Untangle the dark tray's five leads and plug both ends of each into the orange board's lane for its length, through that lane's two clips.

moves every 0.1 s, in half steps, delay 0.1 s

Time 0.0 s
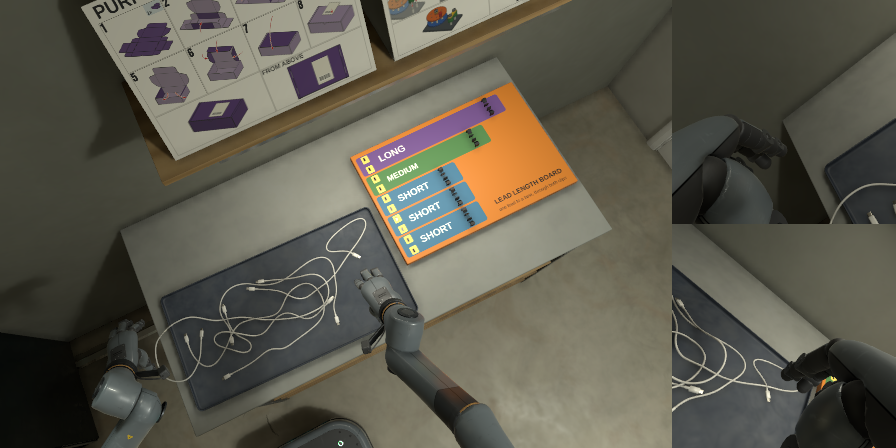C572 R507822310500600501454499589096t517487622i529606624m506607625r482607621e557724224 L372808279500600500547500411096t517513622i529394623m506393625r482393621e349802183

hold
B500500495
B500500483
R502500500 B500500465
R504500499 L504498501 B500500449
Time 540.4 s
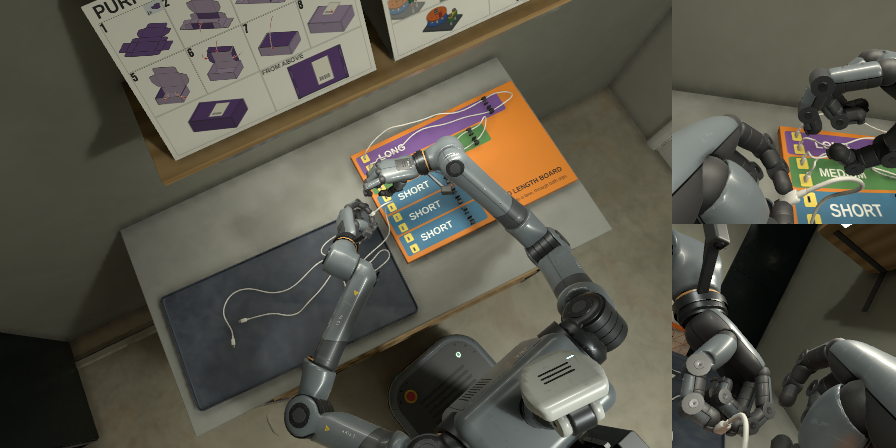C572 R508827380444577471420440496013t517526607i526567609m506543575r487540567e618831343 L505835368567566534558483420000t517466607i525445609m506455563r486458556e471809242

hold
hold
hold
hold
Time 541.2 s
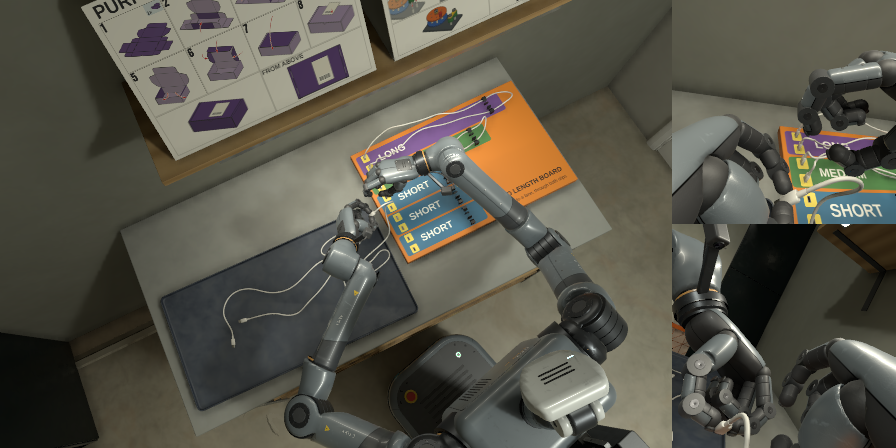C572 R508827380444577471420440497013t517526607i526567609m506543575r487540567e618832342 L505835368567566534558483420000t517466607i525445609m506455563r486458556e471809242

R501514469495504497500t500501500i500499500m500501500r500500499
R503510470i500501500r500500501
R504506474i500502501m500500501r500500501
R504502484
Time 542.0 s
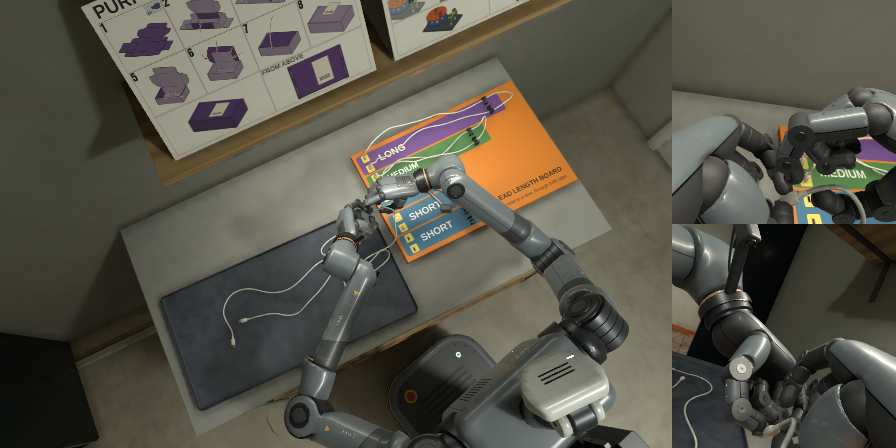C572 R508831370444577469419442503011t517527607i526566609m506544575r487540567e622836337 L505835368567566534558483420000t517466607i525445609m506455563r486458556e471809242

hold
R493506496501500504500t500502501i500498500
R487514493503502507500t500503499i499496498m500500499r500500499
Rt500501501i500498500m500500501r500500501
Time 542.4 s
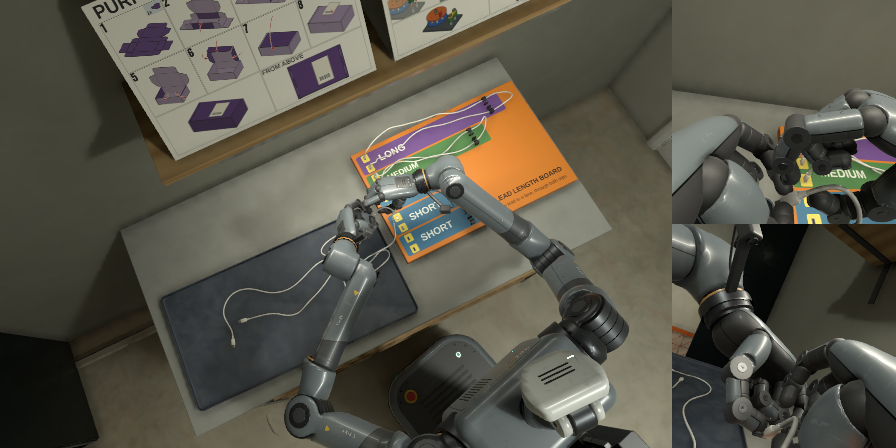C572 R507832370443576470420440503010t517528607i526565609m506544575r487540567e622836337 L505835368567566534558483420000t517466608i525445609m506455563r486458556e471809242

Rt500503500i500495500m500500501r500500501
R500500500
Rt500503500i500495500
Rt500503500i500495500m500500499r500500499
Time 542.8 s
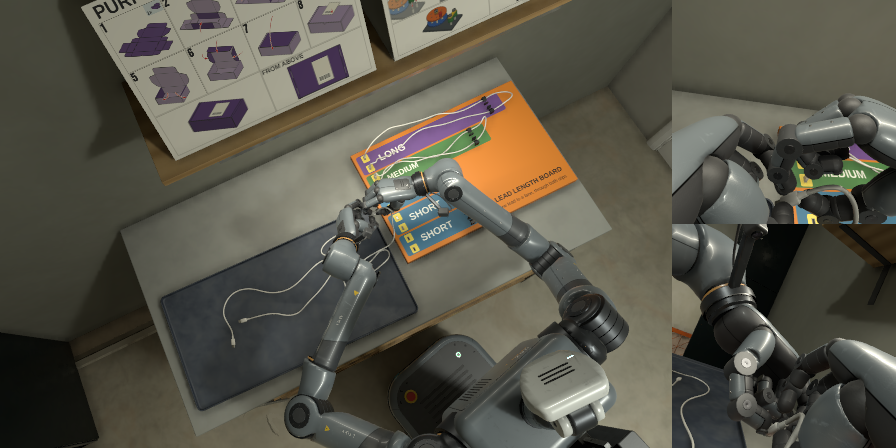C572 R506833370442576471420440503005t517531608i525560609m506544576r487540567e622837336 L505835368567566534558483420000t517466608i525445609m506455563r486458556e471809242

Ri500495500
Rt500503500i500495500
Rt500498500i500495500
Ri500495500
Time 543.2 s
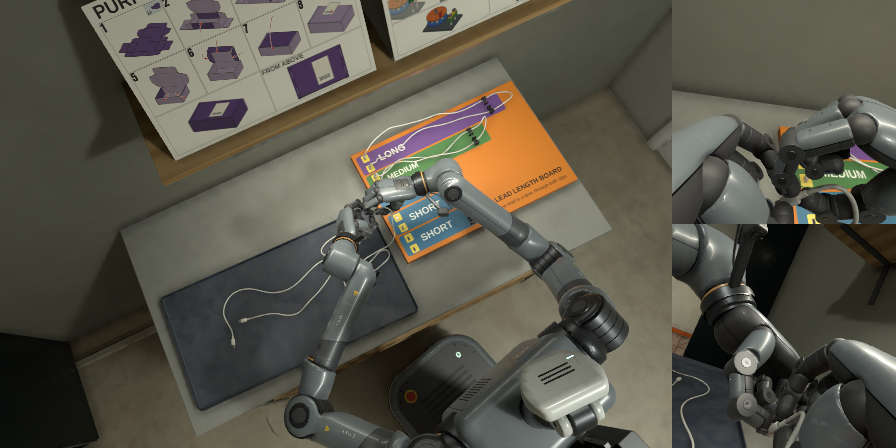C572 R506833370442576471420440503000t517533608i525554609m506544575r487540566e622837336 L505835368567566534558483420000t517466608i525445609m506455563r486458556e471809242

Ri500495500
Ri500495499
Rt501507498i500496497
Rt501513496i499492494m500500497r500500497
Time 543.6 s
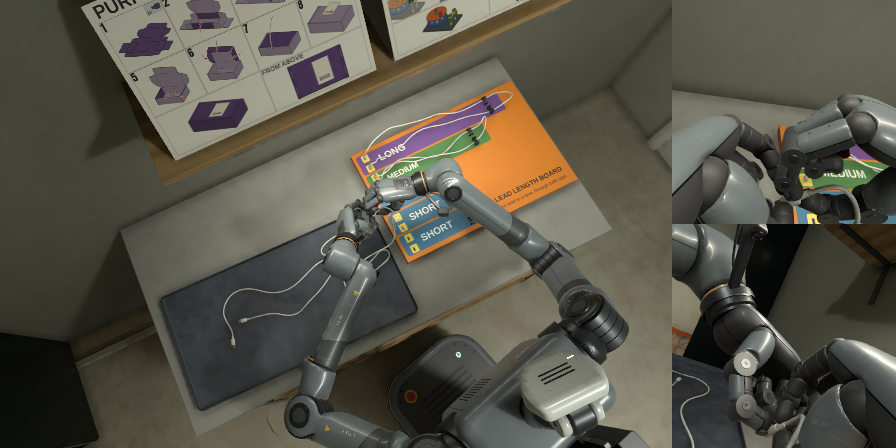C572 R506833370442576471420440503000t517530608i524549609m506544575r487540566e622837336 L505835368567566534558483420000t517466608i525445610m506455563r486458556e471809242

Rt501511496i499493495
Rm500500497r500500497
Rt502509496m500500497r500500497
Rm500500497r500500497
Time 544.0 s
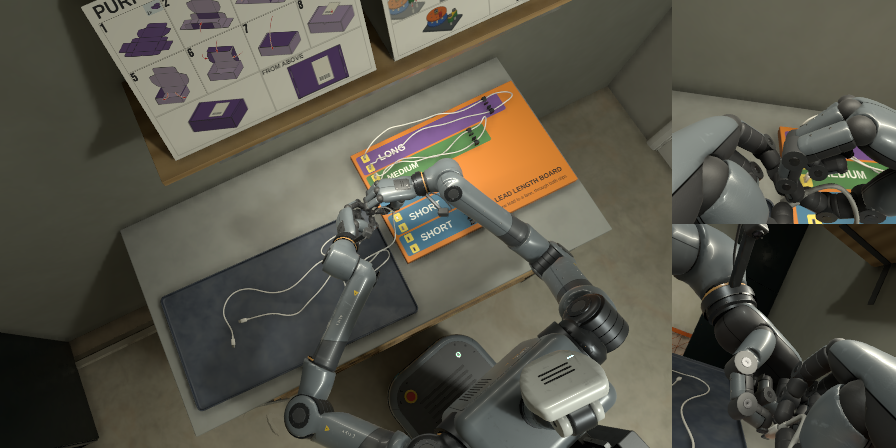C572 R506833370442576471420440503000t516533608i524550609m506544571r487540563e622837336 L505835368567566534558483420000t516466608i525445610m506455563r486458556e471809242

Rt503511495i499491494m500500497r500500497
Rt503513494i499490492m500500497r500500497
Rt504516493i499487491m500500497
Rt504517492i499486490m500500497r500501498
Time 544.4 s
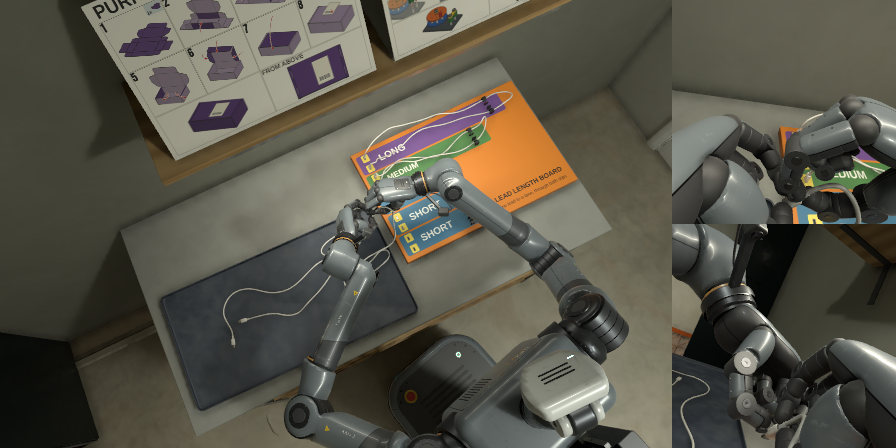C572 R506833370442576471420440503000t516533608i524550609m506544568r487540559e622837336 L505835368567566534558483420000t516466608i525445610m506455563r486458556e471809242

Rt504519491i499485488m500500497r500501498
Rt504519490i499484487
Rm500501498r500501499
hold
hold
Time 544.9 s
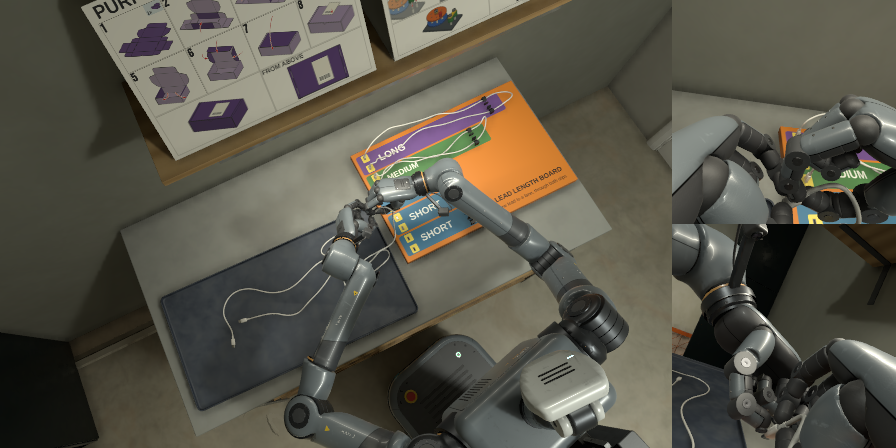C572 R506833370442576471420440503000t516534608i524550609m506545563r487542557e622837336 L505835368567566534558483420000t516466608i525445610m506455563r486458556e471809242

Lt502494498i500506496
Lt499500500i500501500
Lt500501500i500499500
Lt500502500i500498500
Lt500503500i500497500
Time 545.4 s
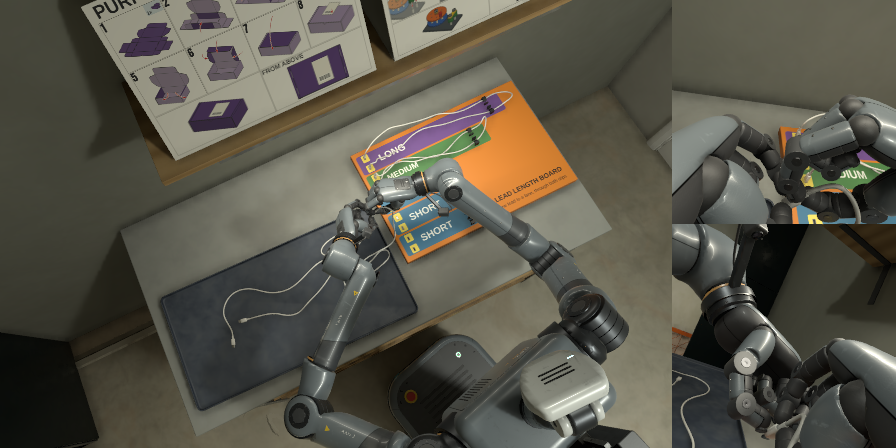C572 R506833370442576471420440503000t516534608i524549609m506545563r487542557e622837336 L505835368567566534558483420000t515466608i525445610m506455563r486458556e471809242

Rt504515493i499487491r500501499 Lt500504500i500497500
Rt503510496i499491494m500500499 Lt501506500i501491500m500501504r500501504
Lt501503500i500493500m500500506r500502506
Lm500499507r500502508
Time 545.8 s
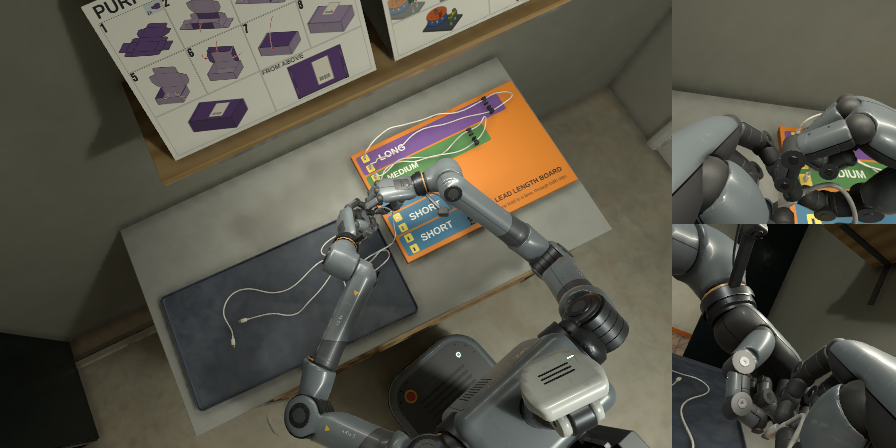C572 R506833370442576471420440503000t516534608i524550610m506545563r486543556e622837336 L505835368567566534558483420008t516471608i525438610m506456565r487458558e471809242

Lt501500500m500500506
Lm500500505r500500504
Li500500499m500501504
Lr500500502
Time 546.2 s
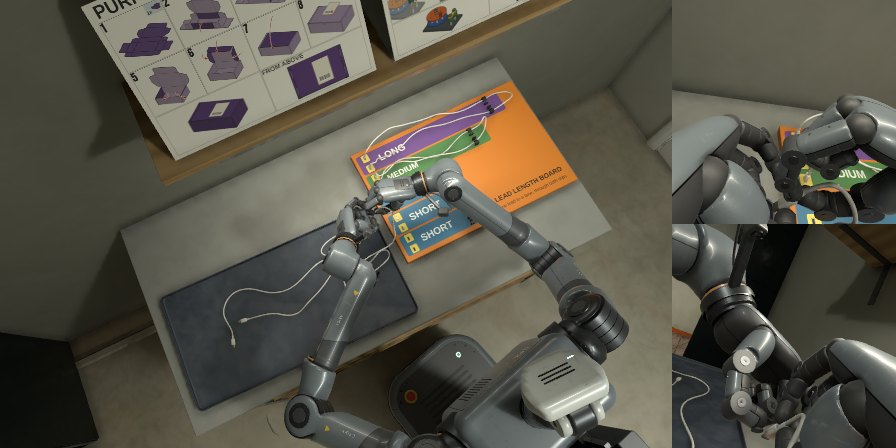C572 R506833370442576471420440503000t516534608i524550610m506545562r486543556e622837336 L505835368567566534558483420010t517472608i526436609m506456574r487460565e471809242

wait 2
R518506512 L483484492
R533512526503498497500 L465470482
R527514533510498482500 L454478469500502500500
R514514536518496465500 L449496457500506500500
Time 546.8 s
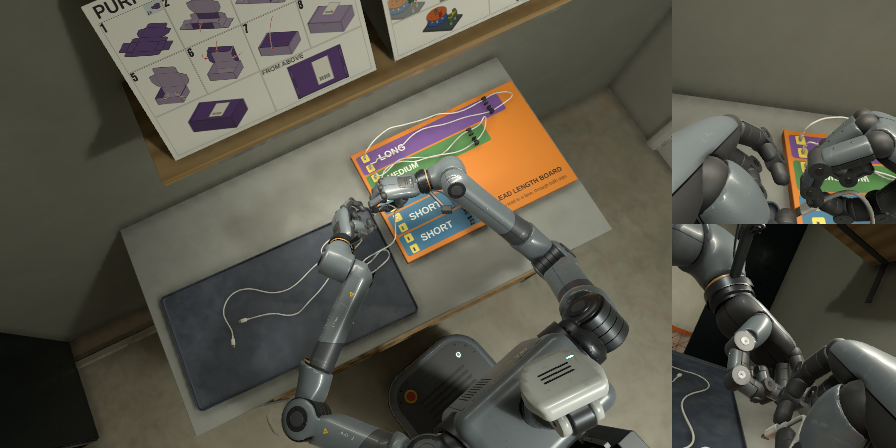C572 R510835373443577471420440502000t516534608i524550610m506545562r486543556e624837336 L501832366567566535558483420009t517472608i526436609m506456575r487460567e469807240

R506516545523496454500 L439520444500508498500
R502520552526496451500 L433538437501510496500
R503524550528496451500t503511495m500500501 L433546435501512496500
R504526544526498453500t503513494i499489492 L439542438500510498500e494488447
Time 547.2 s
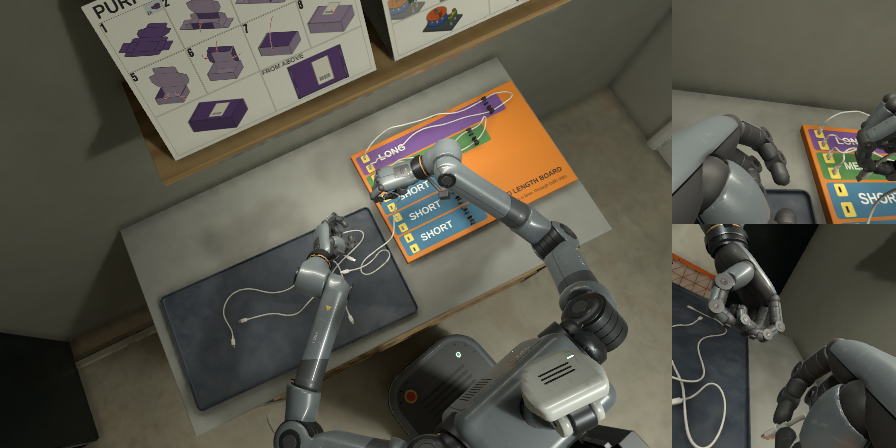C572 R513839383470594483405468492000t516534608i524550610m506545562r486543556e620826347 L489835355569565531553483417009t517472608i526436609m506456575r487460567e466805228

R504526534521498462500t503514493i499488491 L452534450500508498500
R504528526514498475500t503513494i499489492 L465524465500506498500
R506538518507500487500t503512495i499490493 L484512482500504500500
R507544514t503510496i499491494
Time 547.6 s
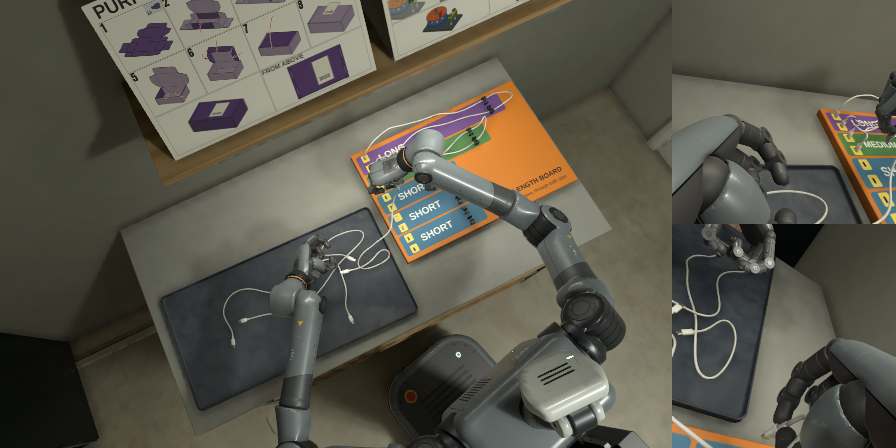C572 R515845391498600497401498487000t516534608i524550610m506545563r486543556e613817353 L478843343572564527548483414009t517472608i526436609m506456575r487460567e465803219

R506546508 L502500500
R505546503t503510495
R504544501
R504538501
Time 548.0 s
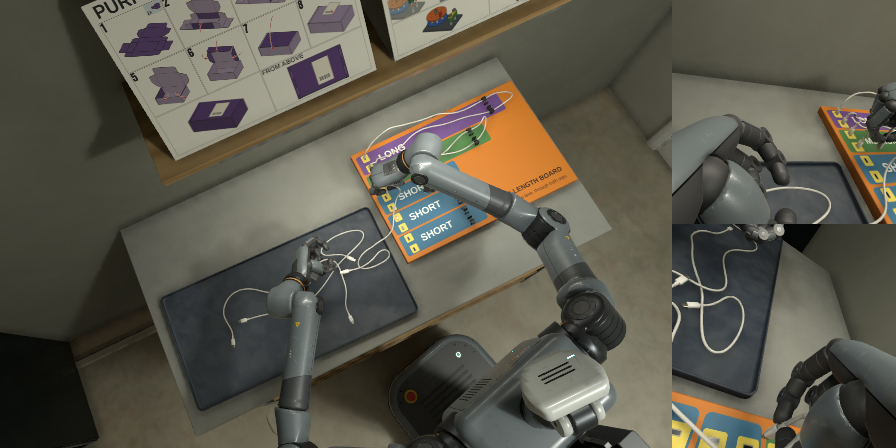C572 R516855393500600498401500488000t516534608i524550610m506545563r486543556e613820352 L477843343572564527547483414009t517472608i526436609m506456575r487460567e465803218

R502522500
hold
hold
hold
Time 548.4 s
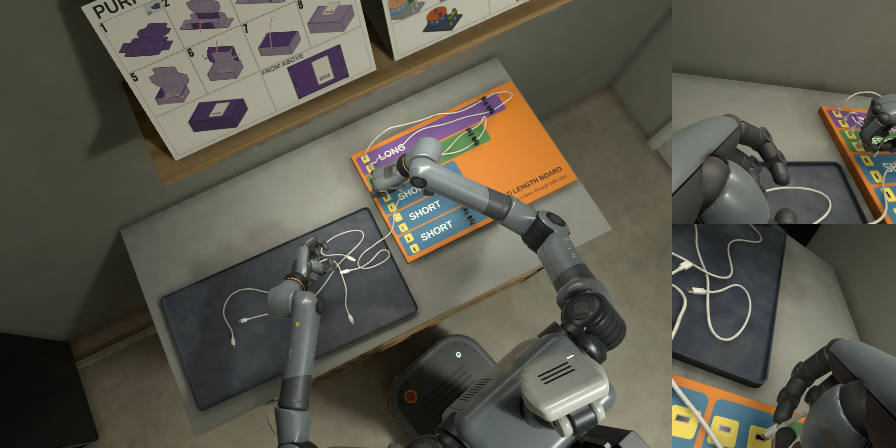C572 R517861393500600498401500488000t516534608i524550610m506545563r486543556e614821351 L477843343572564527547483414009t517472608i526436609m506456575r487460567e465803219

R500502500501494506500
R500506500503490513500
R500508500503490513500
R500508498502492511500
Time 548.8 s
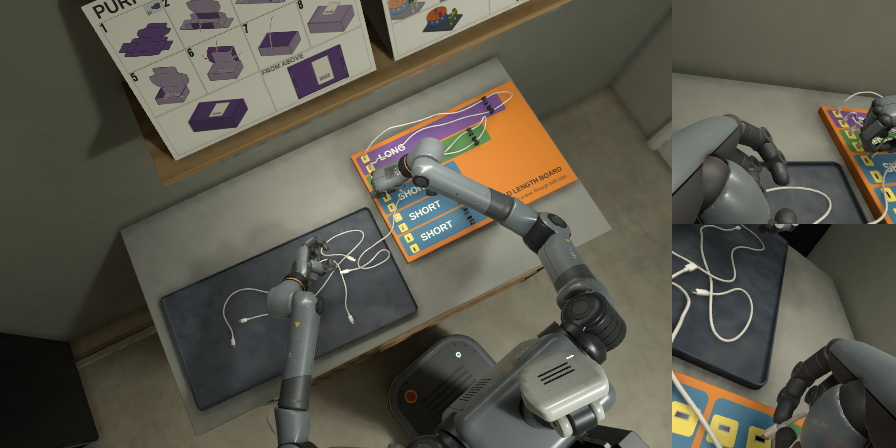C572 R517862393494600500402494483000t516534608i524550610m506545563r486543556e615822350 L477843343572564527547483414009t517472608i526436609m506456575r487460567e465803219

R500508498
R500508500500498502500
R500508500
R500508500
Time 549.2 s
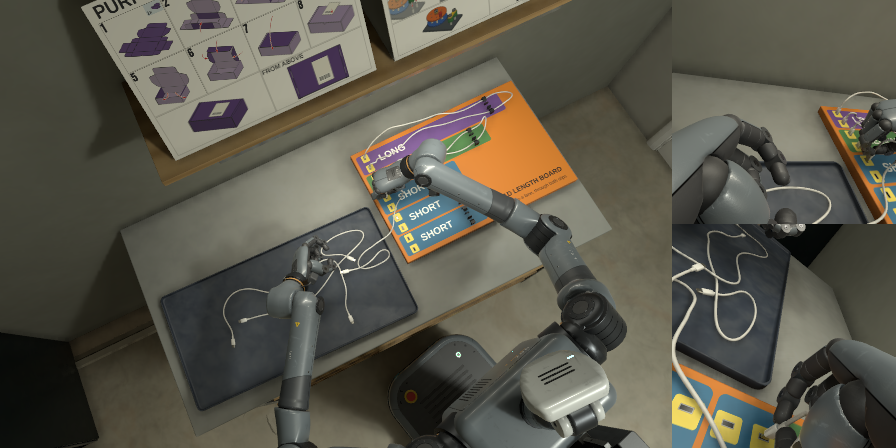C572 R516863393490600500403490480000t516534608i524550610m506545563r486543556e615823349 L477843343572564527547483414009t517472608i526436609m506456575r487460567e465803219

R500508502t503511495i499490493
Rt503513494i499489492
R500506498t503514493i499487490
R503506497t504516492i499486489
